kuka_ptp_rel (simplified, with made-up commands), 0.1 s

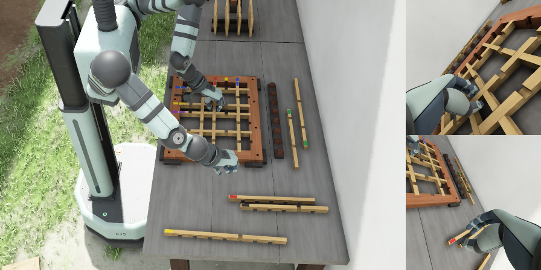R joints 165 33 -33 113 -19 -20 -61, 441 -396 151, 1 2 -100, 90 43 1, 17, tips 12 24 105, 20 54 106, 5 54 106, -9 34 56. L joints 119 -13 52 120 62 26 43, 407 -14 23, 4 -3 -100, -100 -2 -4, 7, tips 12 -30 104, 20 -49 105, 6 -50 105, -8 -36 47. Torso joints 637. Base. Camera 397 -1126 1160, -2 65 -76, 100 4 1

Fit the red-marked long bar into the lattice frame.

R: PTP_REL {A1 -2.08, A2 -1.48, A3 0.93, A4 -0.05, A5 -1.46, A6 1.84, A7 2.20}
R: GRIP(17.0)
L: PTP_REL {A1 -0.01, A2 0.08, A3 -0.04, A4 0.00, A5 -0.07, A6 0.03, A7 -0.09}
L: GRIP(0.0)
L: SET_thumb({thumb_x -1.0, thumb_y 9.4, thumb_z 4.4})
L: SET_index({index_x 0.8, index_y -4.9, index_z 2.5})
L: SET_middle({middle_x 0.3, middle_y -3.9, middle_z 1.9})
